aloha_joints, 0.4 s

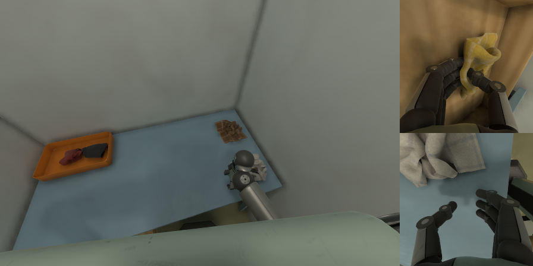R joints -11 12 -21 115 41 -101 161, 372 -196 846, 3 2 -100, -100 -5 -3, 36, tips 0 -28 145, 23 26 146, 0 26 146, -23 26 146. L joints 18 62 -111 97 -32 -67 45, 21 512 711, -11 61 -79, -13 78 62, 1, tips 0 8 143, 23 -7 145, 0 -11 147, -23 -7 146. Torso joints 870. Base. Head -6 53. Camera 126 -6 1589, 60 -6 -80, -10 -100 0
[0.318, 1.074, -1.943, 1.694, -0.550, -1.173, 0.794, 0.01, 0.000, 0.008, 0.143, 0.023, -0.007, 0.145, 0.000, -0.011, 0.147, -0.023, -0.007, 0.146, -0.191, 0.201, -0.374, 2.006, 0.707, -1.762, 2.804, 0.29, 0.000, -0.028, 0.145, 0.023, 0.026, 0.146, 0.000, 0.026, 0.146, -0.023, 0.026, 0.146, 0.870, 0.000, 0.000, 0.000, -0.099, 0.919]

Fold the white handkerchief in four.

[0.456, 1.218, -2.210, 1.770, -0.022, -0.908, 0.424, 0.10, 0.000, 0.018, 0.145, 0.023, -0.016, 0.147, 0.000, -0.015, 0.147, -0.023, -0.016, 0.147, -0.193, 0.200, -0.373, 2.005, 0.708, -1.759, 2.801, 0.29, 0.000, -0.028, 0.145, 0.023, 0.027, 0.146, 0.000, 0.026, 0.146, -0.023, 0.026, 0.146, 0.871, 0.000, 0.000, 0.000, -0.098, 0.919]
